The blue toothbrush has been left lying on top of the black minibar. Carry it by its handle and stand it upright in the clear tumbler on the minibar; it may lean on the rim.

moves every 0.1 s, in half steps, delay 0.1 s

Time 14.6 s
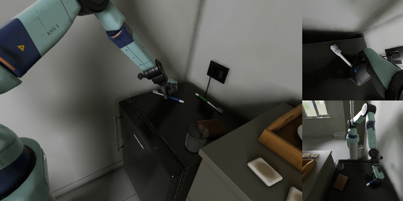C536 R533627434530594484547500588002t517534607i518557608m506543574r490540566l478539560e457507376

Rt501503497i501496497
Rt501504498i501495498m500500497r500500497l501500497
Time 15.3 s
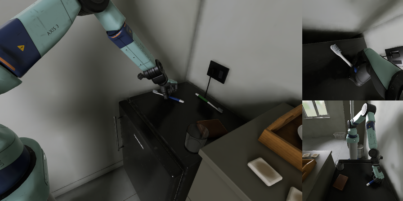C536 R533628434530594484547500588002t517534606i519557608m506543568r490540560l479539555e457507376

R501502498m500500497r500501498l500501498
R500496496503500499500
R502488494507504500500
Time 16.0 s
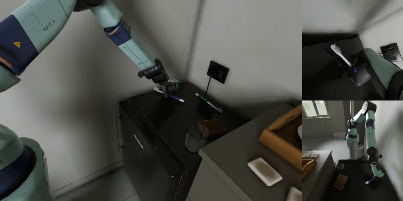C536 R533623433529595492552492585002t518534607i518557608m506544564r490542558l478541552e455505376

R510448466537522502500
R509450463538524501500
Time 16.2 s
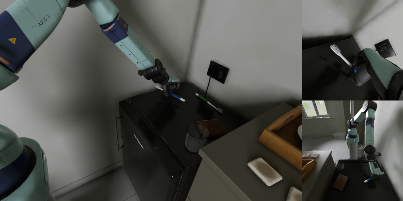C536 R534618430528596501557483580002t518534607i518557608m506544566r490542559l478540553e452502375

R510452459538524501500
R509456456538526501500
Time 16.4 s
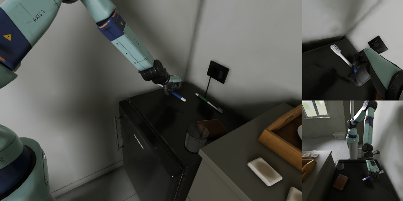C536 R535613427528595513565472571002t518534607i518557608m506544567r490542559l478540554e449498375

R511458450538526501500m500500501r500500501l500500501
R508460451536526499500
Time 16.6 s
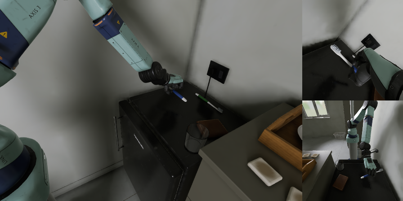C536 R536610423529594519569466564002t518534607i518557608m506544567r490542559l478540554e448497374

R509460449536528499500
R509464449535528501500
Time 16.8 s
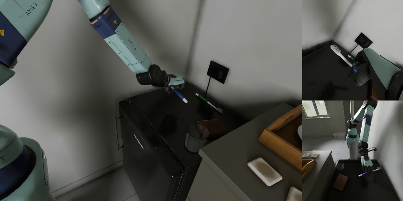C536 R537606419531591528574459553002t518534607i518557608m506544567r490542560l478540554e447495374

R511466445533530500500
R511466443534530498500
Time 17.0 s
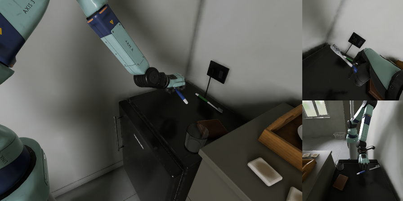C536 R538601413534587536579453538002t518534607i518557608m506544568r490542560l478540555e446493372

R508468443533530497500e491492499
R508468443533530497500e492492497
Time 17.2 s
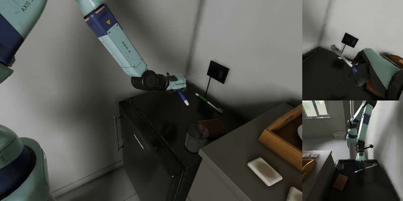C536 R539598408539582542582449525002t518534607i518557608m506544568r490542560l478540555e446492372

R508470443532532499500e495492497
R509472442532532499500e499492494
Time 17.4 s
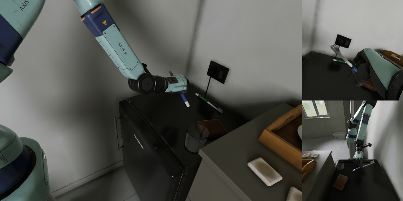C536 R540596405542579545583447515002t518534607i518557608m506544568r490542560l478540555e445491372

R509474442532532499500
R508476443533532497500
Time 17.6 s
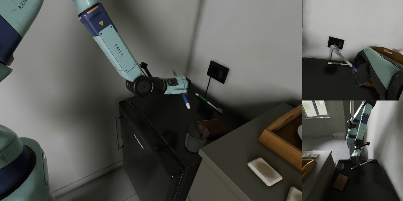C536 R541593399547574548584446501002t518534607i518557608m506544568r490542560l478540555e445490371

R508478443533534497500
R506478442530534498500
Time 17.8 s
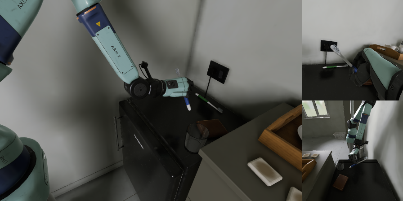C536 R542590393554567551582446483002t518534607i518557608m506544568r490542560l478540555e445490370

R506478442530534498500
R505480444530534498500
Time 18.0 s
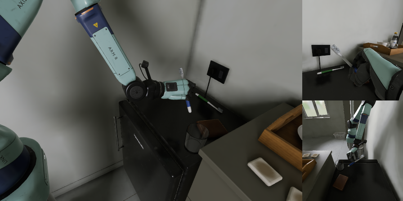C536 R542588389559563551580447473002t518534607i518557608m506544568r490542560l478540555e445489370

R505482444531534496500
R505484444531534496500
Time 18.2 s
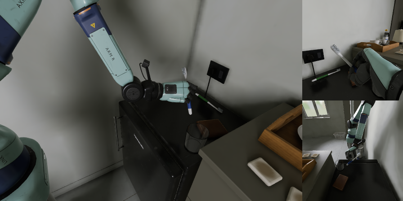C536 R543586384564557550576450459002t518534607i518557608m506544568r490542560l478540555e446488369

R505486444531534496500
R504488446530534498500
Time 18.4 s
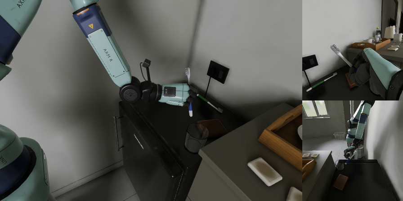C536 R544584377572550548569455444002t518534607i518557608m506544568r490542560l478540555e446488368

R503488447528532497500
R502488449529532495500
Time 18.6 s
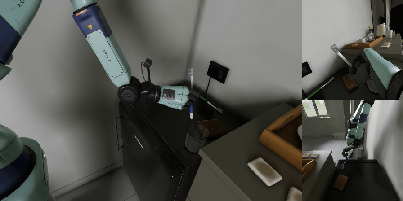C536 R545583372577545545562460433002t518534607i518557608m506544568r490542560l478540555e447487367

R501490451530532493500e504500498
R501492451532534495500e504500498
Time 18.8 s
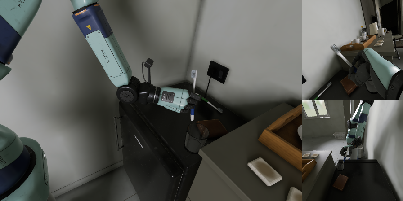C536 R545582367582540541554466423002t518534607i518557608m506544568r490542560l478540555e448487367

R501494451532534495500
R502494453532532495500
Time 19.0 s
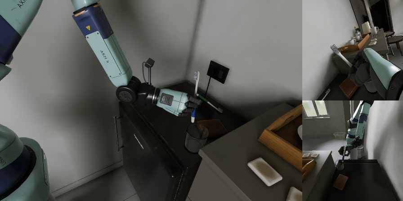C536 R545581362587534536545474415002t518534607i518557608m506544568r490542560l478540555e448487367

R500496455532530495500
R499498457531530492500
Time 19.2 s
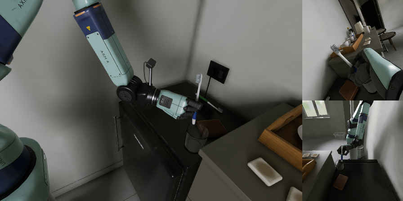C536 R545580358591529530536482409002t518534607i518557608m506544568r490542560l478540555e449487366

R499498461529528492500
R499500468526524493500
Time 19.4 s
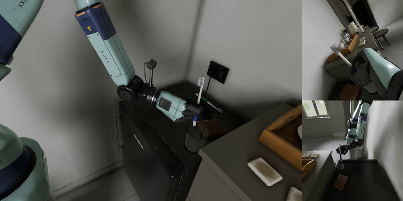C536 R545580354594524524527490404002t518534607i518557608m506544568r490542560l478540555e450487365

R498500477520518494500
R498500484515512495500
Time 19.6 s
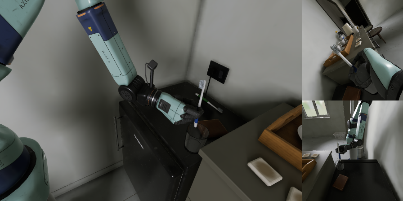C536 R545580351596521520521497402002t518534607i518557608m506544568r490542560l478540555e451487364

R499500490
hold
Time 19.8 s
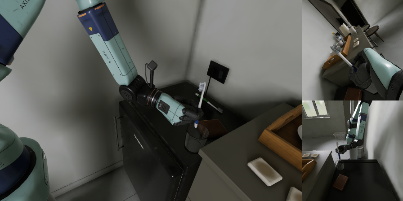C536 R545580350597519518518500402002t518534607i518557608m506544568r490542560l478540555e451486364

hold
hold
R498516499500502500500
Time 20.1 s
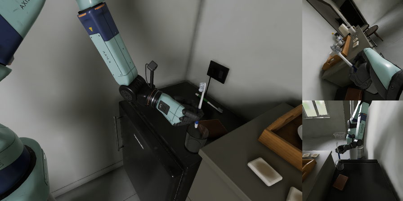C536 R545580350597519518518500402002t518534607i518557608m506544568r490542560l478540555e452487364

R496534500
R494552498
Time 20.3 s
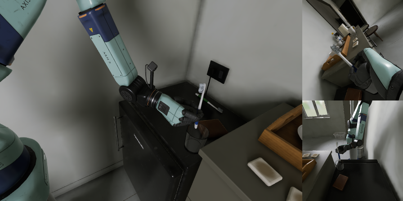C536 R545582350597519517518500402002t518534607i518557608m506544568r490542560l478540555e453489365

R491562499
R491566499
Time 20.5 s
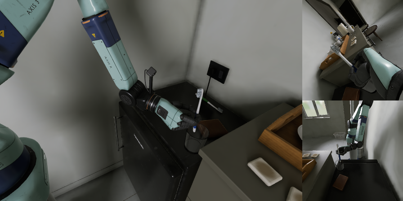C536 R544586350597519517517500402002t518534607i518557608m506544568r490542560l478540555e453490367

R493564500
R494554498
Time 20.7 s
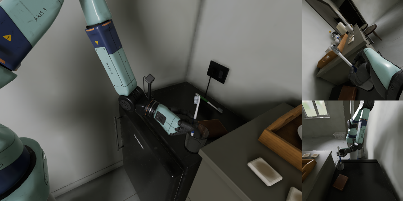C536 R543594350597519517517500402002t518534607i518557608m506544568r490542560l478540555e456498371

R496544500
R496534500
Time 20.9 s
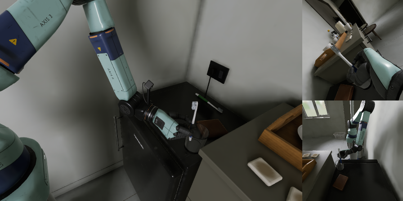C536 R543597350597519517517500402002t518534607i518557608m506544568r490542560l478540555e457500372

R498528499
R498522499
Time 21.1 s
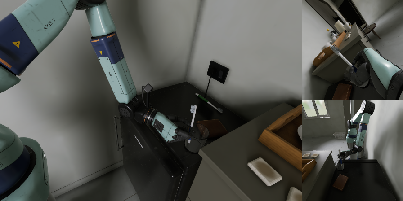C536 R543601350597519517517500402002t518534607i518557608m506544568r490542560l478540555e459504373

R498516499
hold
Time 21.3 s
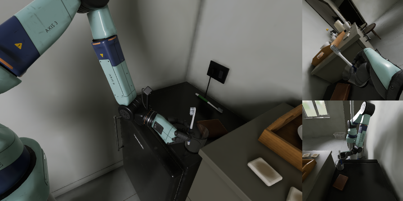C536 R543602349597519517517500402002t518534607i518557608m506544568r490542560l478540555e459506374

hold
hold
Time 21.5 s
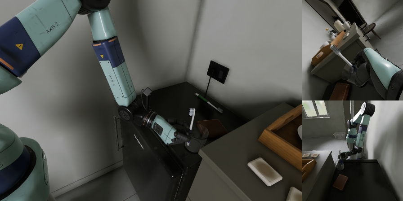C536 R542603349597519517517500402002t518534607i518557608m506544568r490542560l478540555e459506374

Rt499501499
Rt500501500i500499500
Rt500499500i500501500
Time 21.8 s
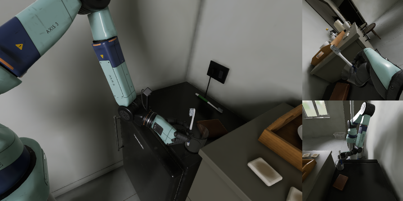C536 R542603349597519517518500402002t517534607i518557608m506544568r490542560l478540555e459506374

Rt501496502i500503500
Rt500494501i499506499
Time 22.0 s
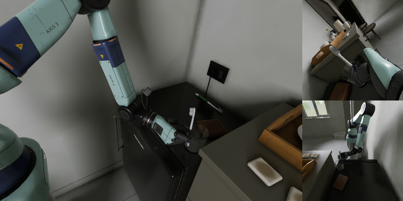C536 R542603349597519517518500402003t517533607i518557609m506544568r490542560l478540555e459506374

Rt500497500i499507500m500500502r500500502l500500502
Ri499505500l501498503
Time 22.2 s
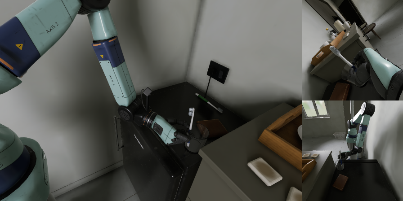C536 R542603349597519517518500402008t518529608i518561608m506544568r490542560l478540555e459506374

Rt500501499i500502500m500500502r499500503
R497500501t500499499i500502499m500500505l501499503
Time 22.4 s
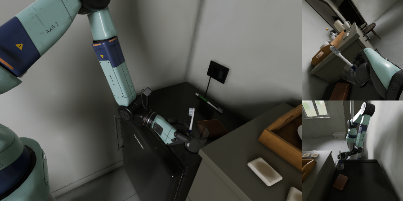C536 R542603349597519517518500402010t518529607i518564608m506544569r490542562l478540556e459506374

R481496497r500500502
R459492493t499495500i499505500r500500502
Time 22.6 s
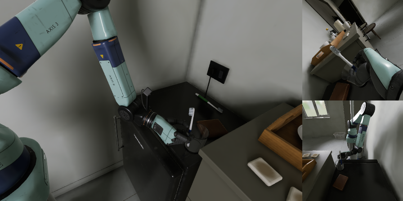C536 R542603349597519517517500402010t518529607i518565608m506544570r490541563l479539558e459506374

R435482489t499491501i499509500l500500501
R420474487r500499501
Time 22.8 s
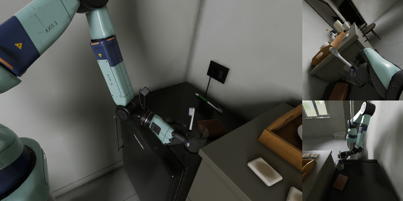C536 R538602349597519517518500402014t517526606i517568608m506544574r490541564l479539559e456504374

R414460485r500499501
R419452486t500498499
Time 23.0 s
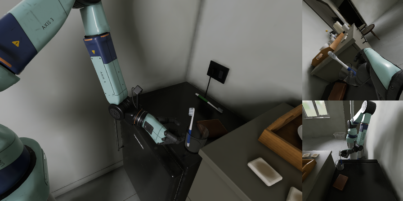C536 R532600348597519517518500402022t517521607i517573608m506544574r490541565l479539559e454502374

R432444487
R447440490
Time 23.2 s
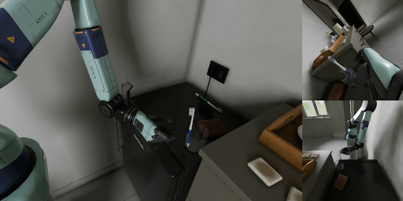C536 R524596346597519517518500402025t517520607i517574608m506544574r490541566l479539560e450497373

R464444493
R476454496
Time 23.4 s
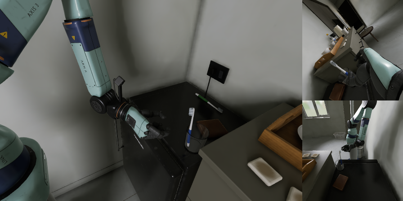C536 R518589345597519517518500402025t517519606i517575608m506544574r490540566l479539560e444488369

R488472500
R496488500
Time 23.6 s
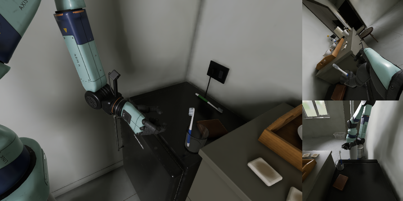C536 R516585345597519517518500402025t517519606i517575608m506544574r490540566l479539560e442485367

hold
hold
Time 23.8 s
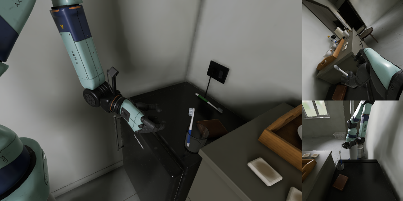C536 R516584345597519517518500402025t517519606i517575608m506544574r490540566l479539560e442485367

hold
hold
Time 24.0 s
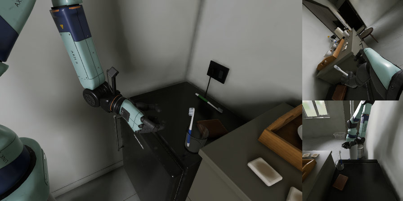C536 R516584345597519517518500402025t517519606i517575608m506544574r490540566l479539560e442485367

hold
hold
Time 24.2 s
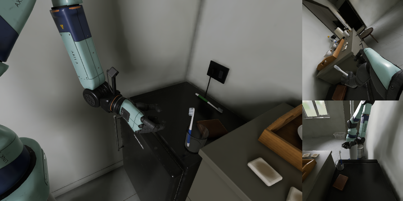C536 R516584345597519517518500402025t517519606i517575608m506544574r490540566l479539560e442485367

hold
hold
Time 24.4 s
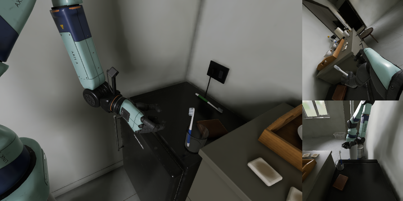C536 R516584345597519517517500402025t517519606i517575608m506544574r490540566l479539560e442485367

hold
hold
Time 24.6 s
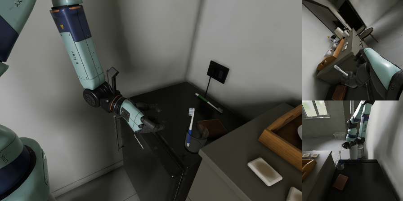C536 R516584345597519517517500402025t517519606i517575608m506544574r490540566l479539560e442485367

done
